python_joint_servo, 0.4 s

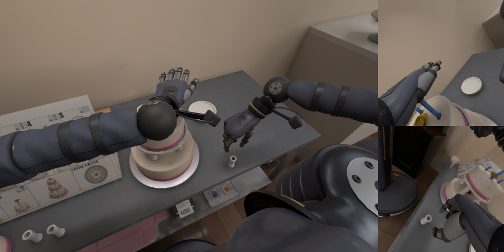R joints 98 106 -114 123 115 -63 -70, 297 -364 96, -2 1 -100, 23 97 0, 26, tips 15 18 124, 15 75 126, 7 43 74, -10 40 66, -22 39 60. L joints 84 -4 -89 104 22 -70 77, 450 -251 235, 36 -31 -88, -67 58 -47, 30, tips 55 -104 75, 26 -143 97, 4 -153 102, -17 -145 97, -40 -123 85. Torso joints 607. Base. Head -35 49. Camera 114 -46 585, 54 -38 -75, -57 -82 0
right.servo_j([1.716, 1.846, -1.985, 2.144, 2.015, -1.095, -1.228])
right.gripper.move(0.026)
right.move_thumb(0.015, 0.018, 0.124)
right.move_index(0.015, 0.075, 0.126)
right.move_middle(0.007, 0.043, 0.074)
right.move_ring(-0.010, 0.040, 0.066)
right.move_little(-0.022, 0.039, 0.060)
left.servo_j([1.466, -0.068, -1.548, 1.814, 0.392, -1.230, 1.337])
left.gripper.move(0.030)
left.move_thumb(0.055, -0.104, 0.075)
left.move_index(0.026, -0.143, 0.097)
left.move_middle(0.004, -0.153, 0.102)
left.move_ring(-0.017, -0.145, 0.097)
left.move_little(-0.040, -0.123, 0.085)
torso.move(0.607)
base.move(0.000, 0.000, 0.000)
head.move(-0.610, 0.854)

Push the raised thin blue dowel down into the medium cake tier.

right.servo_j([1.689, 1.869, -2.032, 2.184, 1.972, -1.041, -1.281])
right.move_middle(0.007, 0.044, 0.074)
right.move_little(-0.021, 0.039, 0.059)
left.servo_j([1.471, -0.067, -1.557, 1.811, 0.389, -1.220, 1.348])
left.move_ring(-0.018, -0.145, 0.097)
torso.move(0.605)
